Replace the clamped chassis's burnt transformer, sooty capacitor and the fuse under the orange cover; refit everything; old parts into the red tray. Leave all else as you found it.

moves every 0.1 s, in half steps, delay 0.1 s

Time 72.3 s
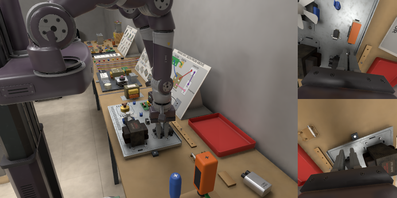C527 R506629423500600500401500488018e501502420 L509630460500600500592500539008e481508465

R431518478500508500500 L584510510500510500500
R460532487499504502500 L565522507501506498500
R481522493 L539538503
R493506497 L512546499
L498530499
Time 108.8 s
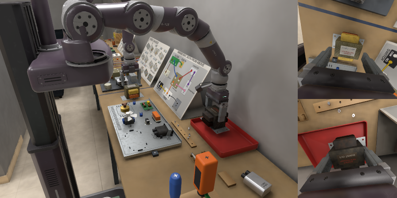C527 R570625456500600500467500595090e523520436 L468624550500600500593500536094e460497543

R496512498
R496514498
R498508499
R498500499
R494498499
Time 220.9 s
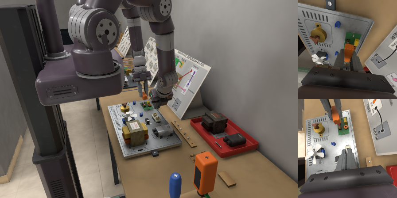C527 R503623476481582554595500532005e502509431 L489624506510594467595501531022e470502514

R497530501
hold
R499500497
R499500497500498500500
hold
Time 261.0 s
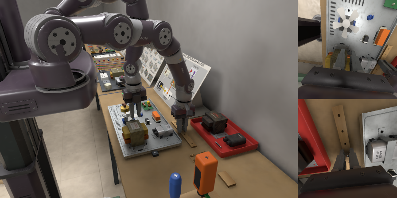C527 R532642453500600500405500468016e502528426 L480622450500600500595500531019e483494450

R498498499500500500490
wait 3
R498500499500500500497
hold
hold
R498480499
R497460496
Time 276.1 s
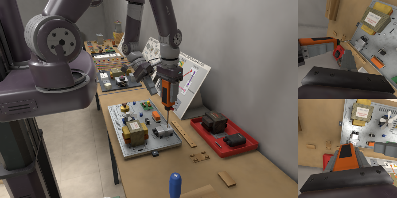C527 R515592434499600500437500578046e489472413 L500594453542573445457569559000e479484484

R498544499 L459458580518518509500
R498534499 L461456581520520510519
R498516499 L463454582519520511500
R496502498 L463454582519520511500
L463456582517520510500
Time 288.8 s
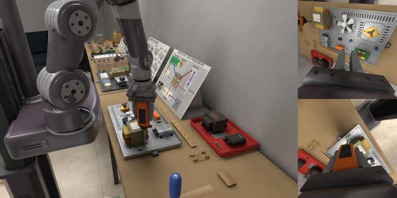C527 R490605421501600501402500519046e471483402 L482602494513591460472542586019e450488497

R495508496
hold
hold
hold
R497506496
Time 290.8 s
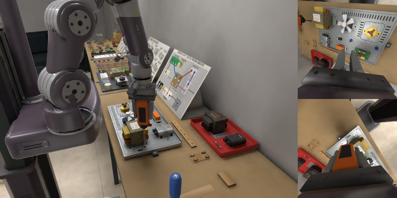C527 R490602420500600500401500516046e470482401 L482602494513591460472542586019e450488497

R445490480500504500500
R451504483500504500500e476498490
R468510489502504501500e485508495 Le499504497
R483506494e495506497
Re500500500
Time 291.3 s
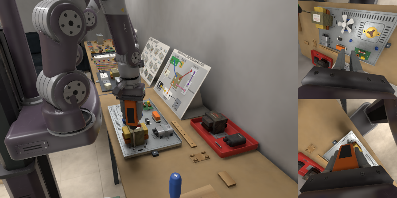C527 R480602417500600500402500520046e463480397 L482602493513591460472542586019e450488496

hold
hold
R496502498
R495508497
R497510496
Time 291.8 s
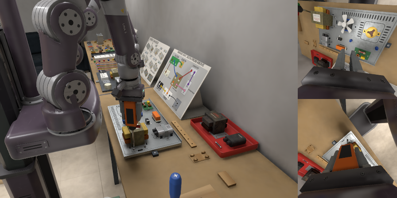C527 R479603417500600500402500520046e463480398 L482602493513591460472542586019e450488496

R498510499500500500500
R498508499
R497508496
R497508496
hold
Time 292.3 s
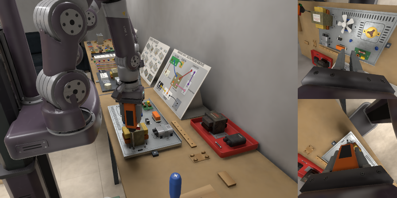C527 R479604417500600500402500520046e464481399 L482602493513591460472542586019e450488497

R499508497
hold
hold
hold
R497508496
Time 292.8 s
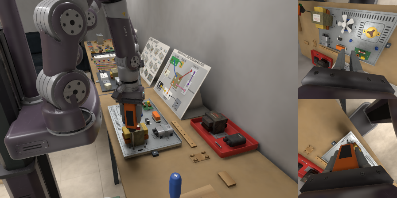C527 R479605417500600500402500519046e464481399 L482602493513591460472542586019e450488497

R497510496
hold
R498510495
hold
R498510495
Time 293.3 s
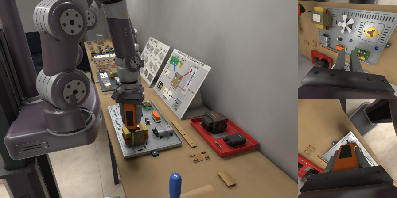C527 R479605417500600501402500519046e465482400 L482602493513591460472542586019e450488497

hold
R498510495
hold
hold
R498510495
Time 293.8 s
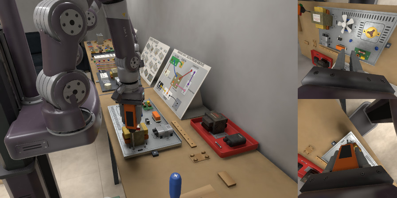C527 R479605417500600501402500519046e465482400 L482602493513591460472542586019e450488496

hold
R498510495
hold
R498510495
hold
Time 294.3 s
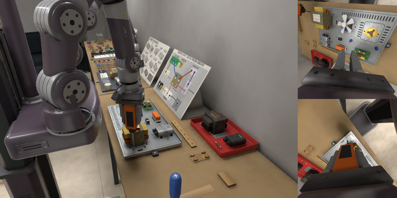C527 R479605416500600501402500519046e465482400 L482602493513591460472542586019e450488496

hold
R498510495
hold
hold
hold
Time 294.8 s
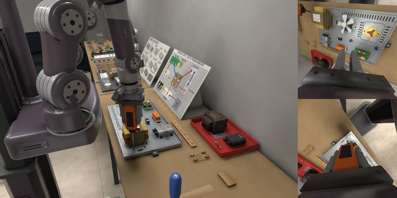C527 R479606416500600501402500519046e465482400 L482602493513591460472542586019e450488496

hold
hold
R500508496
hold
hold
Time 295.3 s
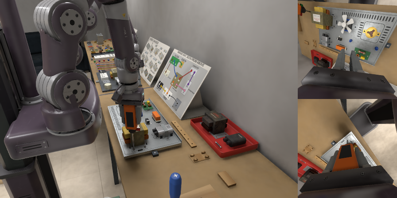C527 R479606416500600501402500517046e465482400 L482602493513591460472542586019e450488496

R500504496
R500502496
hold
hold
R497498496498500499500
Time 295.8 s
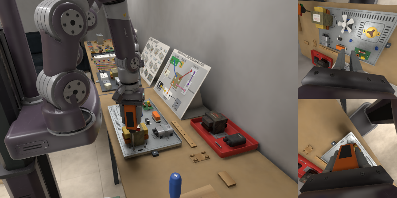C527 R479606416500600501402499518047e465482400 L482602493513591460472542586019e450488496

R497492496498496499500
R500472496500496500500e479488474
R501444494e458474449 Le500502500
R500422491e445464435
R500412496e445464435
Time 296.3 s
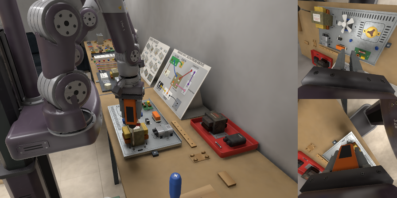C527 R479598416500600500401500516046e460479394 L482602494513591460472542586019e449488496

R492418521
R485436550499502502500
R475464575499502502500
R470488590500502500500
R467498595502504501500
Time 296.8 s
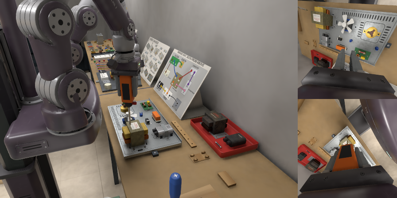C527 R475582427500600499401500517046e450473386 L482602493513591460472542586019e450488497

R467502591
R474520572
R481542549502502501500
R490558520
R498564499
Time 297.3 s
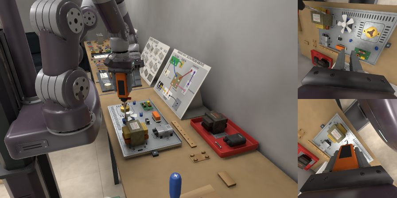C527 R469589447500600499402500519046e453479403 L482602494513591460472542586019e450488497

R500562491503500499500
R500552491
R499526493
hold
hold
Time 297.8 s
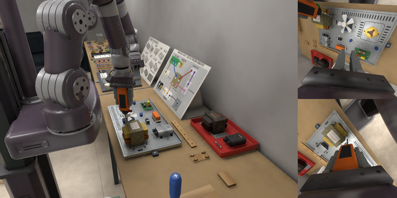C527 R469602446500600500402500519046e456485412 L482602494513591460472542586019e450488497

hold
R499502497
R497508496
R497510496
R497510496
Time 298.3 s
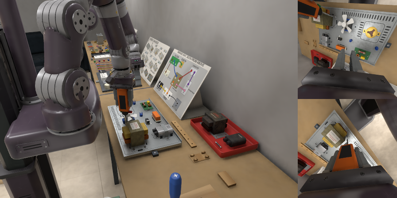C527 R469603446500600500402500519046e457486413 L482602494513591460472542586019e450488497

R499508497
R499508497
hold
hold
hold
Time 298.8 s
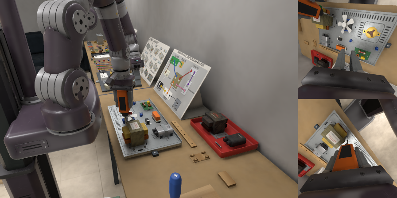C527 R469604446500600499402500519046e457487414 L482602493513591460472542586019e450488497

hold
R498510499
hold
R499512497
hold
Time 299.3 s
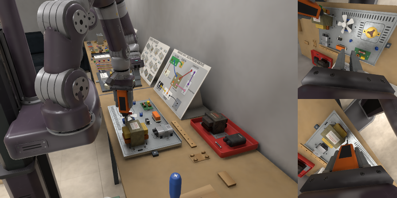C527 R469605446500600499402500519046e457487415 L482602493513591460472542586019e450488497

hold
hold
R501512498
hold
hold
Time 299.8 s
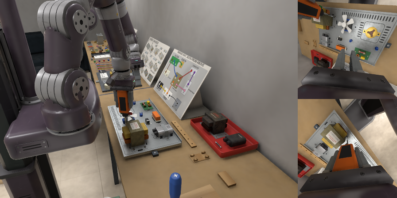C527 R469605446500600499402500519046e457487415 L482602493513591460472542586019e450488497

hold
hold
R499512497
hold
hold
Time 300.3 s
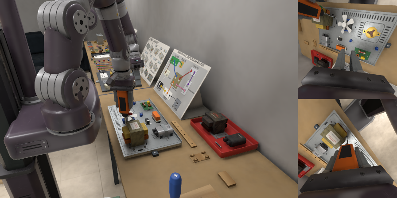C527 R469605446500600499402500519046e457487415 L482602493513591460472542586019e450488497

hold
hold
R498512499
hold
hold
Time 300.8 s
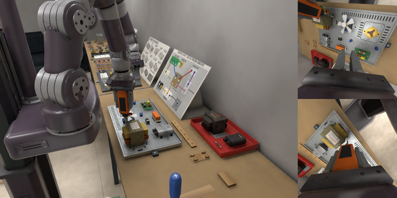C527 R469605446500600499402500519046e457487415 L482602493513591460472542586019e450488497

hold
hold
R499510497
hold
hold
hold
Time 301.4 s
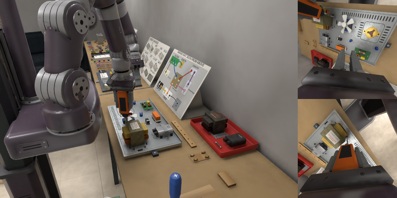C527 R469605446500600499401500517046e457487415 L482602493513591460472542586019e450488497

hold
R499506497
R499504497
R501502498
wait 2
R499500497502500501500
R499494497502496501500
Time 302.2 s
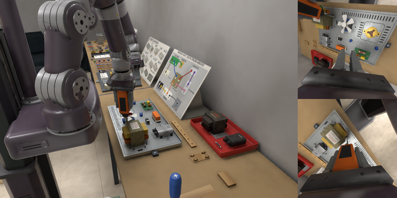C527 R469605446500600499402500518046e457487415 L482602493513591460472542586019e450488497

R502476501
R508460506
R531470510500502500500
R552488516501506498500
R549504513
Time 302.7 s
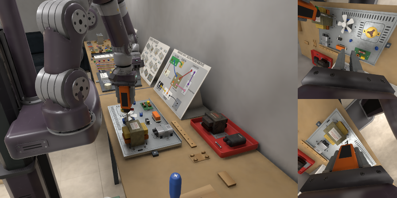C527 R472600447499600500401499516046e458485412 L482602493513591460472542586019e450488497

R532512507500502500500
R515508501500502500500
hold
hold
hold
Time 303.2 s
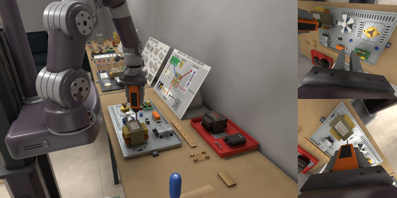C527 R480602450499600500402499519046e463487414 L482602494513591460472542586019e450488497

R500502496
R500506496
R500510496
R498510495
R497508496
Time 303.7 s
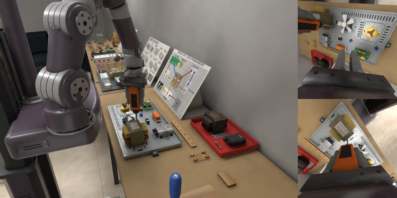C527 R481604449499600500402499519046e463488415 L482602494513591460472542586019e450488497

R497508496
R499508497500500500500
R499508497
hold
hold
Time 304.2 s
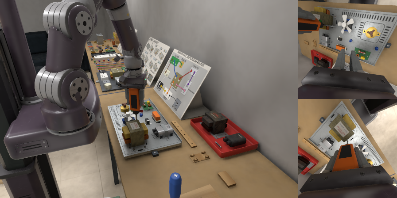C527 R480604449500600500402500519046e463489415 L482602493513591460472542586019e450488497

hold
hold
R499508497
R499510497
hold
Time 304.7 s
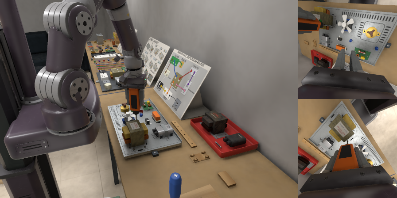C527 R480604449500600500402500519046e463489415 L482602493513591460472542586019e450488497

hold
R498510495
hold
hold
R499510497
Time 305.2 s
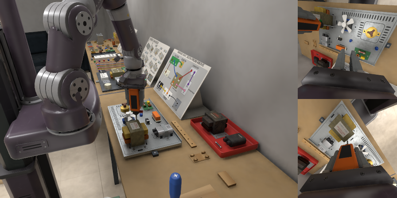C527 R480605449500600500402500519046e463489415 L482602493513591460472542586019e450488497

hold
hold
hold
R498510495
hold
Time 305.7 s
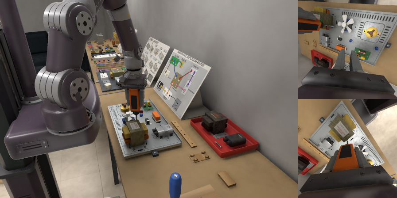C527 R480605449500600500402500519046e464489416 L482602493513591460472542586019e450488497

R499510497
R499510497
hold
hold
hold
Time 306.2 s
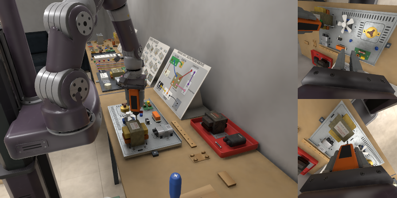C527 R480605449500600500402500519046e464489416 L482602493513591460472542586019e450488497

R498510495
hold
hold
hold
R499508497
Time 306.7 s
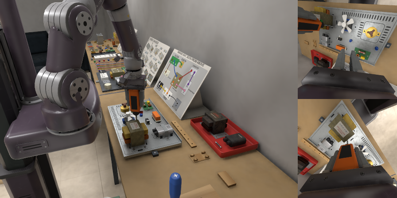C527 R480605449500600500402500519046e464489416 L482602494513591460472542586019e450488497

hold
hold
hold
R500504496
R500502496
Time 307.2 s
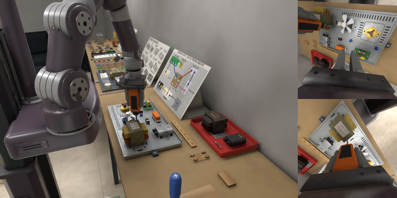C527 R480605449500600500401500517046e464489416 L482602493513591460472542586019e450488497

R500500496
hold
hold
R497498496500500500500
R497492496500496500500
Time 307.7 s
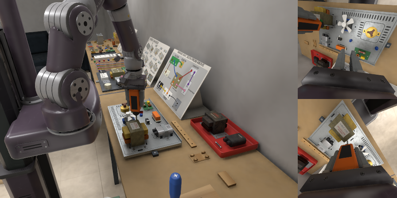C527 R481605449500600500402499517046e464489416 L482602494513591460472542586019e450488497

R498470499
R499442502
R500420504
R504412506500504500500
R511426492500520500500
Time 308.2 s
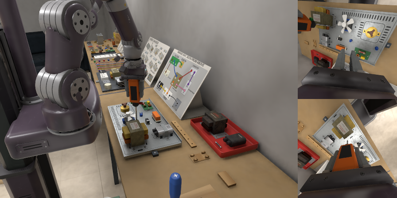C527 R481592450500600501401500516046e460484410 L482602493513591460472542586019e450488497

R518448473498538499500
R524470454500556500500
R527488440500570500500
R530496434498574499500
R530496434498574499500
